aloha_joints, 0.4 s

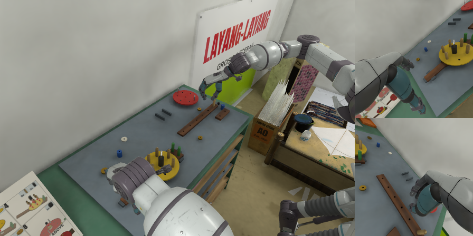R joints 118 67 -97 118 59 -55 49, 713 -266 983, 5 1 -100, 97 23 5, 24, tips 21 36 153, 33 80 155, 9 80 154. L joints 96 69 -65 90 88 -59 -8, 783 468 1002, 0 0 -100, -90 44 0, 119, tips 21 14 152, 34 -129 154, 9 -130 155. Torso joints 442. Base. Camera 499 808 1677, 27 -73 -63, -92 -39 7
[1.680, 1.212, -1.139, 1.576, 1.540, -1.027, -0.147, 1.00, 0.021, 0.014, 0.152, 0.034, -0.129, 0.154, 0.009, -0.130, 0.155, 2.056, 1.163, -1.690, 2.060, 1.024, -0.960, 0.847, 0.20, 0.021, 0.036, 0.153, 0.033, 0.080, 0.155, 0.009, 0.080, 0.154, 0.442, 0.000, 0.000, 0.000]

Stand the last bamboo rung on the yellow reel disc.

[1.683, 1.212, -1.138, 1.576, 1.539, -1.031, -0.146, 1.00, 0.021, 0.014, 0.152, 0.033, -0.130, 0.154, 0.009, -0.130, 0.155, 2.064, 1.332, -1.704, 2.006, 1.190, -0.849, 0.557, 0.20, 0.021, 0.035, 0.153, 0.033, 0.080, 0.155, 0.009, 0.080, 0.154, 0.441, 0.000, 0.000, 0.000]
